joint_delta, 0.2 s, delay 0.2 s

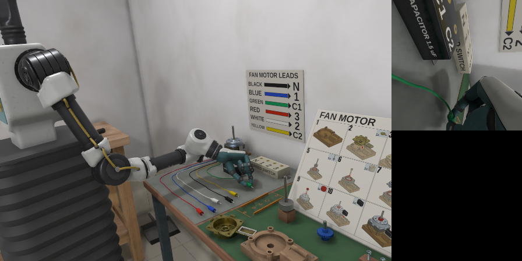R joints 11 14 77 -39 -60 16, 474 -477 26, -16 -68 -72, 95 -29 6, 0, tips 15 36 124, 16 58 126, 6 44 68, -10 40 59, -21 39 54. Torso joints 430. Base. Camera -238 -1082 480, 62 74 -26, 74 -66 -12

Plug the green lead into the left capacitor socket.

R487525607626446575499t501507498i501491497m500500497r500501498l500502498 B500500500
